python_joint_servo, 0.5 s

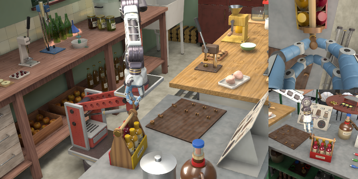R joints 56 20 99 -6 55 118, 586 -476 254, -1 -15 -99, -99 -17 4, 7, tips 18 -11 145, 18 12 146, -18 5 145, -18 -4 145. Torso joints 385. Base. Camera 1475 -1805 1110, -50 75 -44, 85 52 -8
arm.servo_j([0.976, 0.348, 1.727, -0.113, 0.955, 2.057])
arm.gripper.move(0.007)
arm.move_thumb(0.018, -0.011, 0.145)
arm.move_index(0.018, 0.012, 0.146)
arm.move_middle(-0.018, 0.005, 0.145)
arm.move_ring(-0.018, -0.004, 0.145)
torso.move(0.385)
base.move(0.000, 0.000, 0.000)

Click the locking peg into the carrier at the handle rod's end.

arm.servo_j([0.976, 0.365, 1.753, -0.117, 0.912, 2.063])
arm.gripper.move(0.000)
arm.move_thumb(0.018, 0.021, 0.124)
arm.move_index(0.018, -0.035, 0.109)
arm.move_middle(-0.018, -0.036, 0.111)
arm.move_ring(-0.018, 0.038, 0.109)
